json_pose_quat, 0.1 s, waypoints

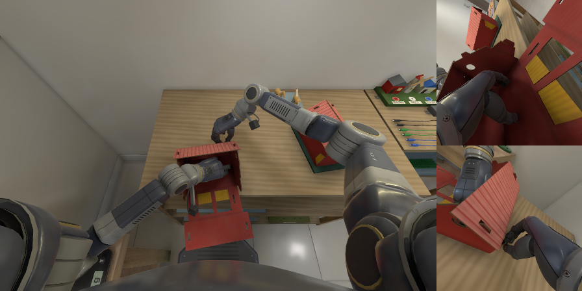R 490 -23 905, -15 -2 -99, -10 99 -1, 1, tips 15 39 124, 22 50 123, 6 61 125, -10 40 66, -21 39 60. L 372 21 866, 41 6 -91, -25 97 -5, 76, tips 7 -6 124, 21 -99 125, 6 -96 125, -10 -40 64, -21 -39 59. Base. Head 0 58. Camera 98 -1 1509, 53 0 -85, 0 -100 0
{"right": {"position": [0.490, -0.023, 0.905], "rotation": [0.075, 0.050, -0.996, 0.008], "gripper": 0.001, "thumb": [0.015, 0.039, 0.124], "index": [0.022, 0.050, 0.123], "middle": [0.006, 0.061, 0.125], "ring": [-0.010, 0.040, 0.066], "little": [-0.021, 0.039, 0.060]}, "left": {"position": [0.372, 0.021, 0.866], "rotation": [0.213, -0.129, 0.968, 0.004], "gripper": 0.076, "thumb": [0.007, -0.006, 0.124], "index": [0.021, -0.099, 0.125], "middle": [0.006, -0.096, 0.125], "ring": [-0.010, -0.040, 0.064], "little": [-0.021, -0.039, 0.059]}, "base": [0.000, 0.000, 0.000], "head": [0.001, 1.012]}

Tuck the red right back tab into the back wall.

{"right": {"position": [0.488, -0.020, 0.904], "rotation": [0.078, 0.060, -0.995, 0.007], "gripper": 0.000, "thumb": [0.016, 0.043, 0.123], "index": [0.021, 0.049, 0.123], "middle": [0.005, 0.060, 0.125]}, "left": {"position": [0.374, 0.030, 0.848], "rotation": [0.205, -0.131, 0.970, 0.028], "gripper": 0.082, "thumb": [0.015, 0.001, 0.125], "index": [0.024, -0.095, 0.126]}, "base": [0.000, 0.000, 0.001], "head": [0.002, 1.011]}
